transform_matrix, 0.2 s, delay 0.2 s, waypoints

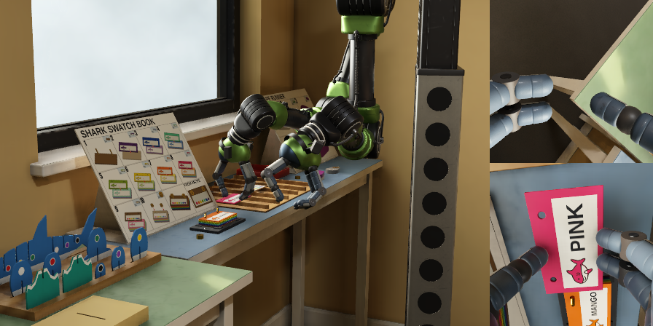R 411 181 824, 0 -1 -100, -96 28 0, 39, tips 0 -28 145, 12 28 147, -12 28 147. L 198 641 908, 14 50 -85, 87 35 34, 27, tips 0 23 129, 12 -22 131, -12 -22 131. Base. Camera -15 2164 1270, 19 -97 -18, -98 -20 0
right matrix: -0.277 -0.961 0.000 0.411 -0.961 0.277 -0.013 0.181 0.012 -0.003 -1.000 0.824; gripper: 0.039; thumb: 0.000 -0.028 0.145; index: 0.012 0.028 0.147; middle: -0.012 0.028 0.147
left matrix: -0.468 0.873 0.137 0.198 0.792 0.346 0.504 0.641 0.392 0.344 -0.853 0.908; gripper: 0.027; thumb: 0.000 0.023 0.129; index: 0.012 -0.022 0.131; middle: -0.012 -0.022 0.131
base: 0.000 0.000 0.000

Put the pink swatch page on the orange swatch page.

right matrix: -0.276 -0.961 0.000 0.405 -0.961 0.276 -0.006 0.282 0.006 -0.001 -1.000 0.824; gripper: 0.024; thumb: 0.000 -0.017 0.143; index: 0.012 0.020 0.145; middle: -0.012 0.020 0.145
left matrix: -0.470 0.871 0.141 0.197 0.792 0.345 0.504 0.641 0.390 0.349 -0.852 0.908; gripper: 0.028; thumb: 0.000 0.023 0.130
